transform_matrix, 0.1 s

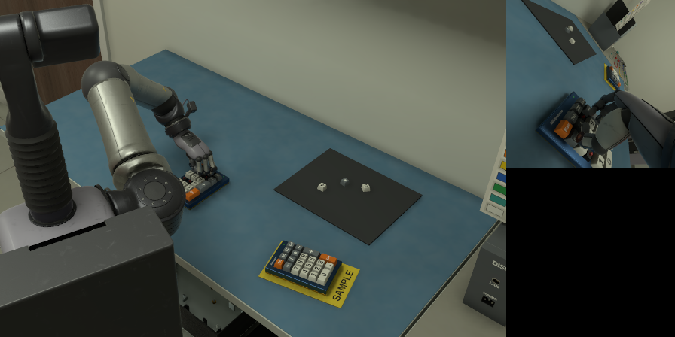R 402 -393 836, -8 -3 -100, -94 -33 8, 8, tips 14 25 91, 15 54 92, 6 37 62, -8 34 55. Base. Camera -682 65 1787, 68 -38 -62, -48 -88 1
matrix: 0.327 -0.941 -0.080 0.402 -0.945 -0.326 -0.028 -0.393 0.000 0.085 -0.996 0.836; gripper: 0.008; thumb: 0.014 0.025 0.091; index: 0.015 0.054 0.092; middle: 0.006 0.037 0.062; ring: -0.008 0.034 0.055
base: 0.000 0.000 0.000

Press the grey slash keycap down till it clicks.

matrix: 0.327 -0.936 -0.131 0.398 -0.945 -0.323 -0.047 -0.396 0.001 0.139 -0.990 0.826; index: 0.015 0.053 0.092; middle: 0.006 0.037 0.061
